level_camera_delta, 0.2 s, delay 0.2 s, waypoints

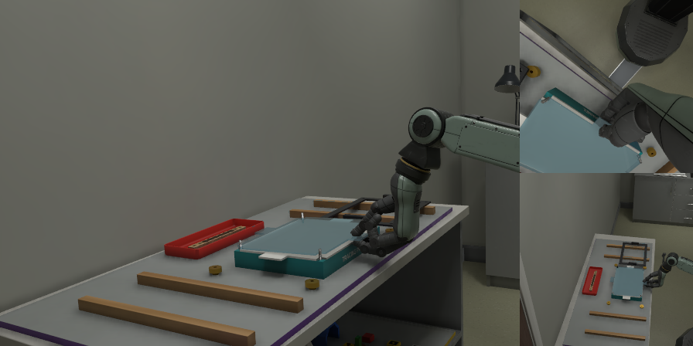R 185 308 1137, -78 45 44, 35 89 -30, 0, tips 18 48 148, 30 63 150, 8 66 149, -13 39 81. Base. Camera 370, -1 15 99, 100 6 0

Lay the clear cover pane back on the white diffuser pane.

R501507500499500499500t509549470i494472485m498477486r500500500 B500500499
